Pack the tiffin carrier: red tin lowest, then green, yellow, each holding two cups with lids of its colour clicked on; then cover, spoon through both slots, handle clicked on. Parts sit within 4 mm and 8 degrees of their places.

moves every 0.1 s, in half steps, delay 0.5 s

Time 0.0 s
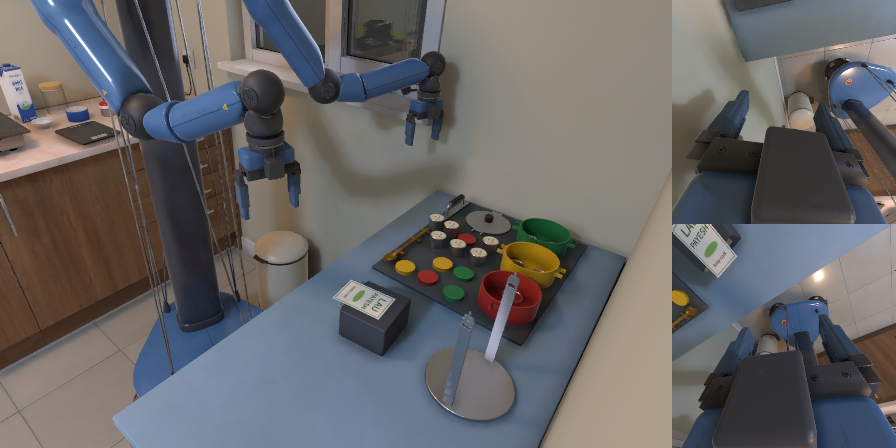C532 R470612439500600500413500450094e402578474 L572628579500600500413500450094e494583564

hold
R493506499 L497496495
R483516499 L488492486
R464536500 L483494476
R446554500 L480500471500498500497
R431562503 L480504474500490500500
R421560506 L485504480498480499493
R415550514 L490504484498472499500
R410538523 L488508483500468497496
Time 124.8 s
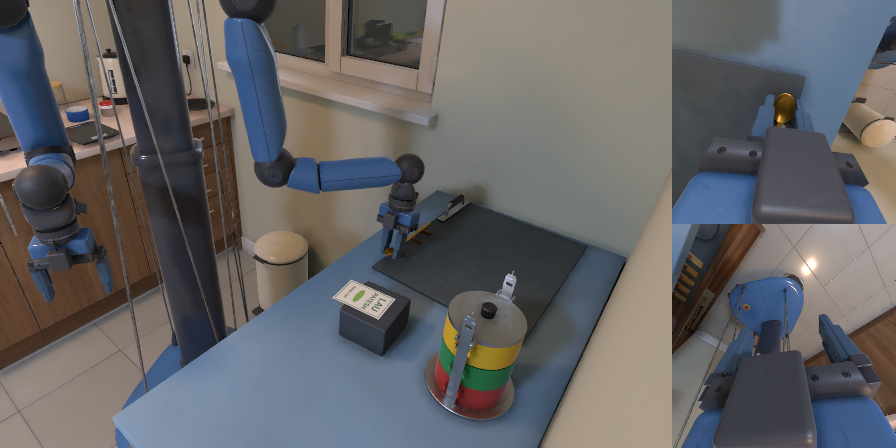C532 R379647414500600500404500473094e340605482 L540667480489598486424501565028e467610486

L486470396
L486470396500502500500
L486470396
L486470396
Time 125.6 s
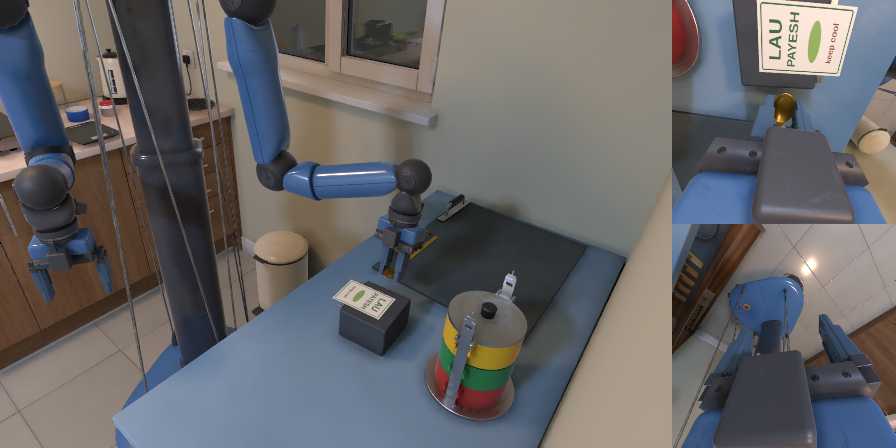C532 R379647414500600500404500472094e340605482 L534653436489599487425500566028e471609480

L486456402
L487452405500502500500
L487450405
L487450405
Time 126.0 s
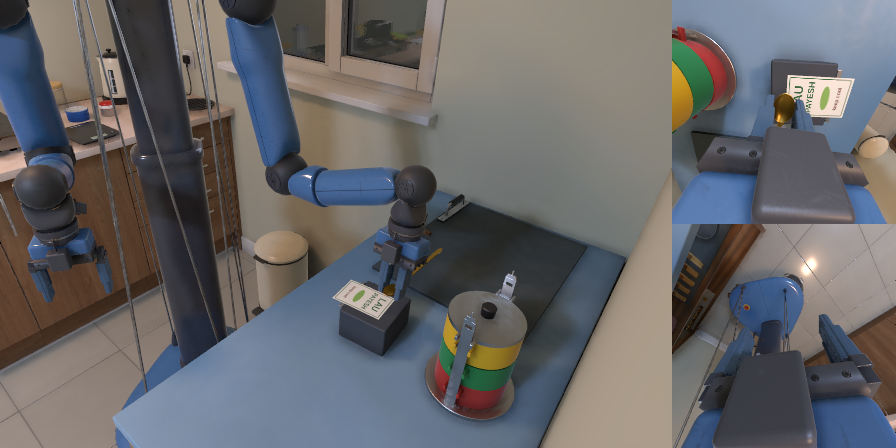C532 R379647414500600500404500473094e340605482 L531646414489598486425501566028e477607470

L485450406
L485448406
L487448408
L488448406497502500500
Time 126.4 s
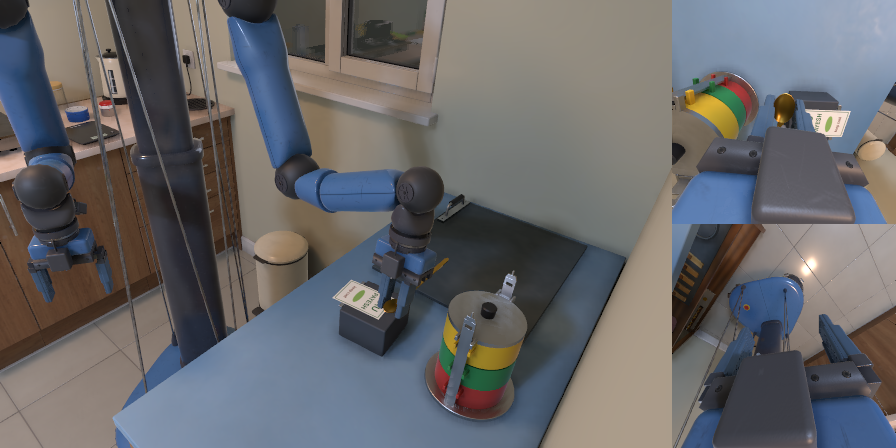C532 R379647414500600500404500472094e340605482 L529636392489598487425500567028e484602457

L488448406
L485448406
L485450406
L487458410
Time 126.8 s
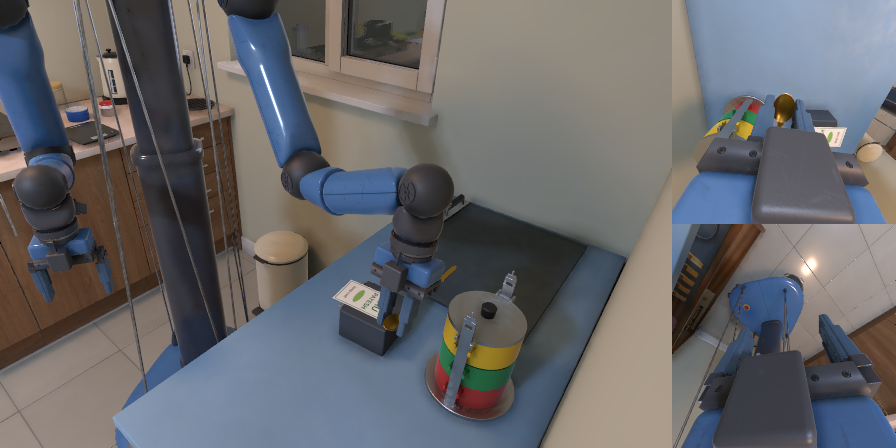C532 R379647414500600500404500473094e340605482 L526625371489598487425500567028e489592441

L488470419
L492496443
L497524469
L500558490
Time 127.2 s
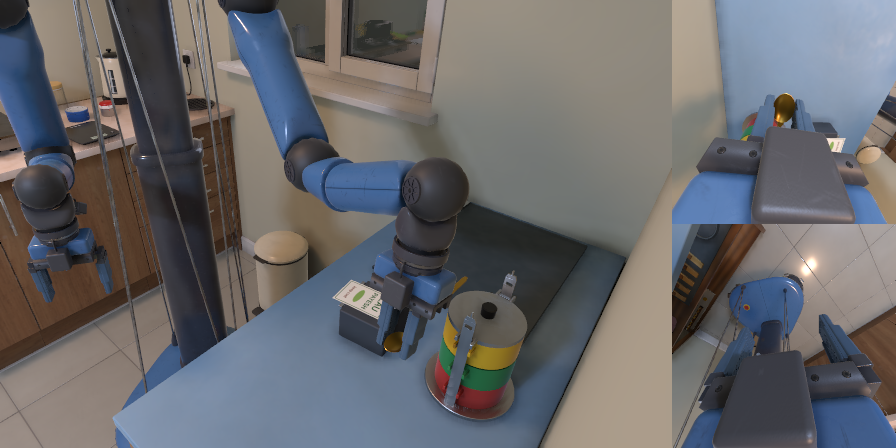C532 R379647414500600500404500473094e340605482 L523614350488598486426501567028e492578425

L503578500
L502566501
L502542501
L499522502
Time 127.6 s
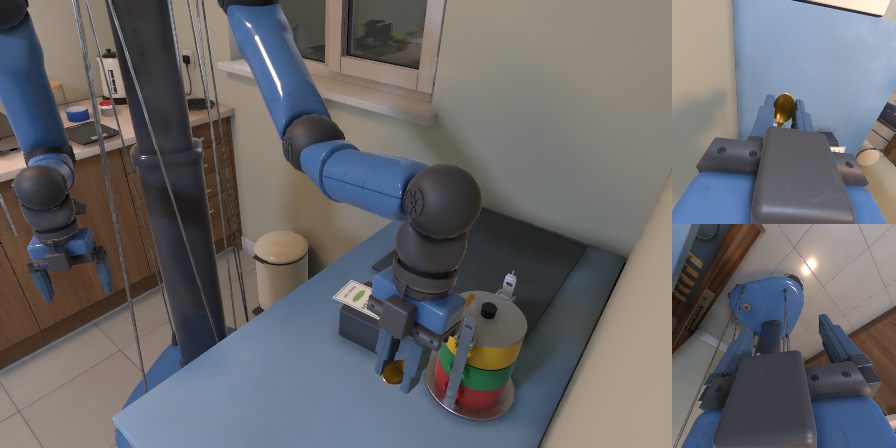C532 R379647414500600500404500472094e340605482 L521613337488598486426501567028e493566416

L499510502
hold
hold
L502500501
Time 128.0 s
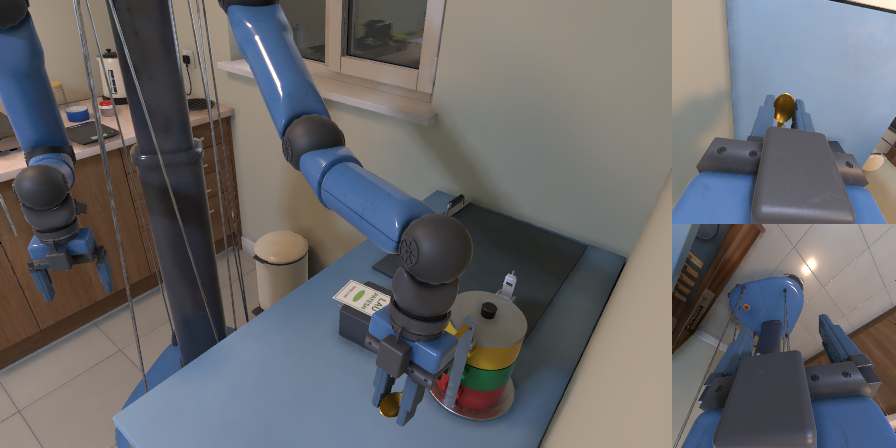C532 R379647414500600500404500473094e340605482 L522626337488598486426501567028e493567417

hold
L500500503
L502502507500502500500
L504502511
L507500511503500500500
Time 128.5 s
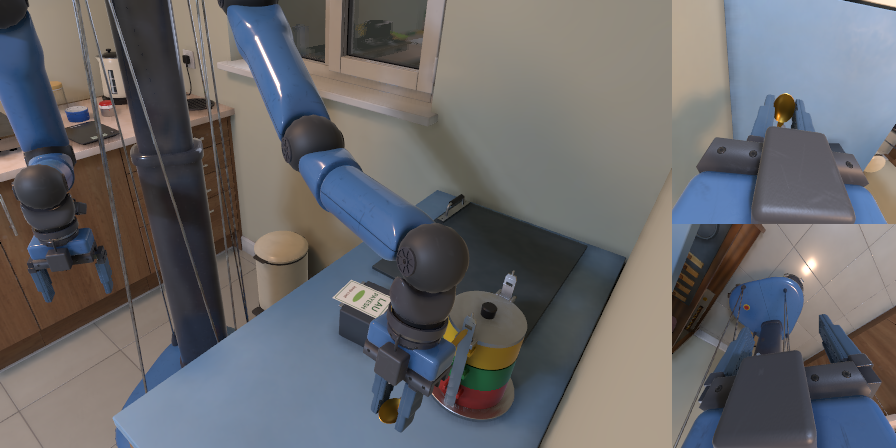C532 R379647414500600500404500473094e340605482 L521628337488598486426501567028e493568417

L507500511
L507500508500500500500
L503500505
hold
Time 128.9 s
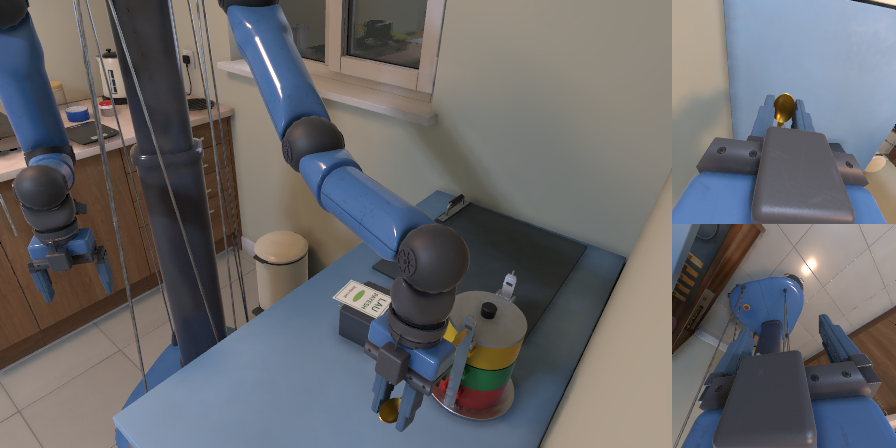C532 R379647414500600500404500473094e340605482 L522628338488598486427501568028e493569418

hold
L511498512
L524498524
L539500541
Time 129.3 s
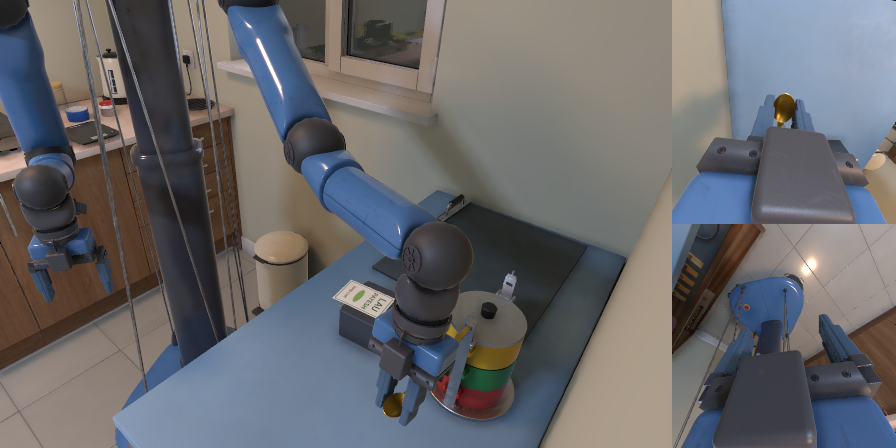C532 R379647414500600500404500473094e340605482 L523629340488598486426501568028e493570419

L550500556
L555500562
L555498559
L556498558
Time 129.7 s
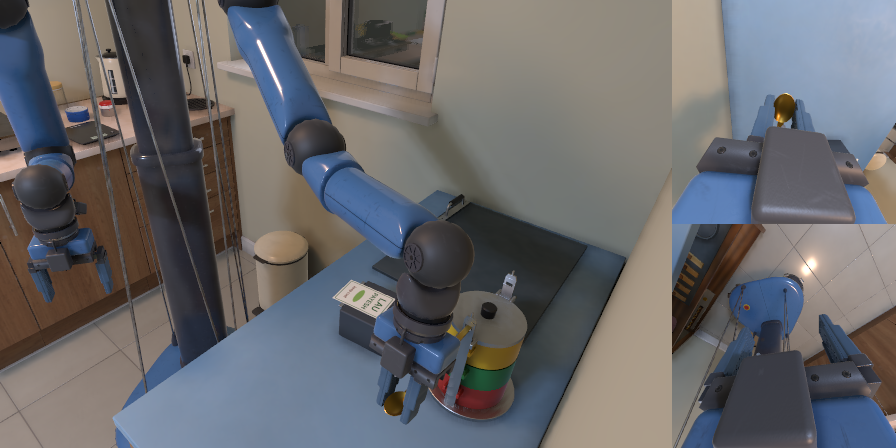C532 R379647414500600500404500473094e340605482 L525628341488598487427501568028e494572421

L552500557
L540498543
L526500528
L514498514
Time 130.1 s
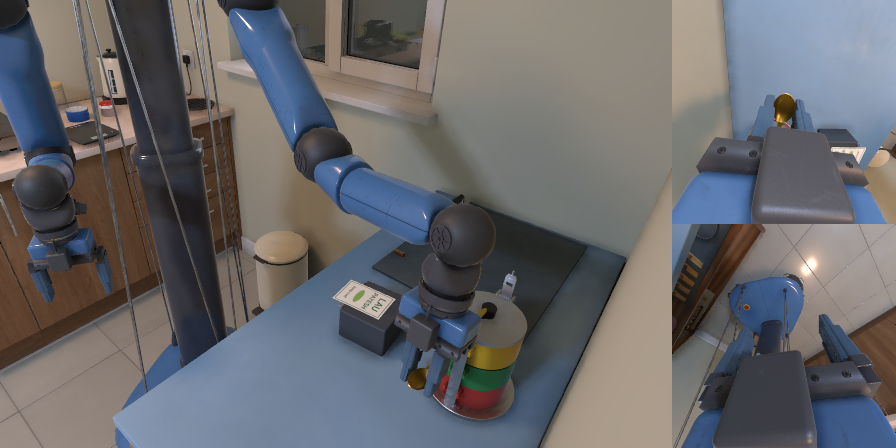C532 R379647414500600500404500472094e340605482 L536628353488598486426501568028e498577428

L505498507
hold
hold
L500500500
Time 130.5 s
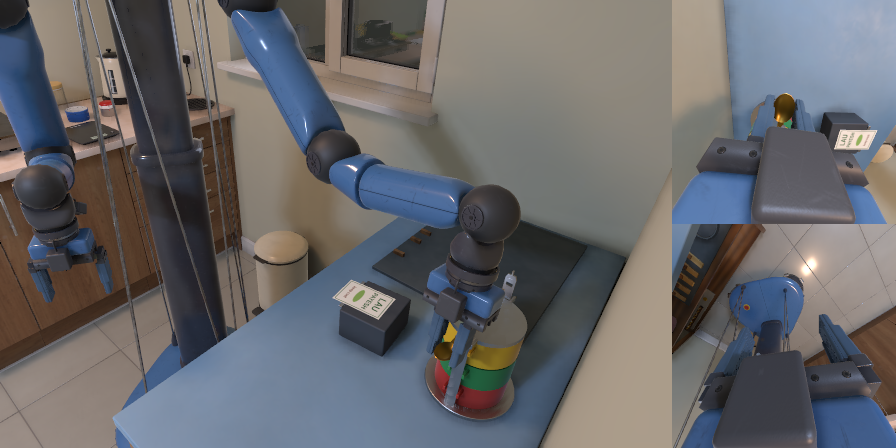C532 R379647414500600500404500473094e340605482 L546628364488598486427501568028e502580434

hold
hold
L503500505
L510500510
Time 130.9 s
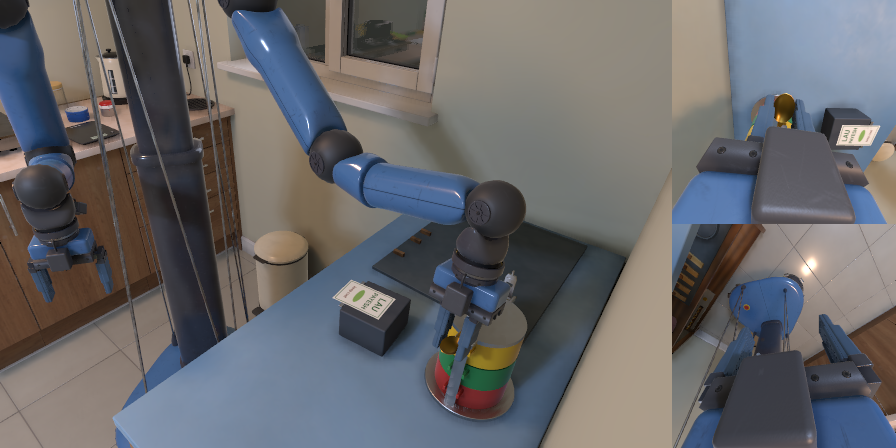C532 R379647414500600500404500473094e340605482 L547628365488598486427501568028e502580434

L513500516
L516498518
L518500519
L516500518
L510500510
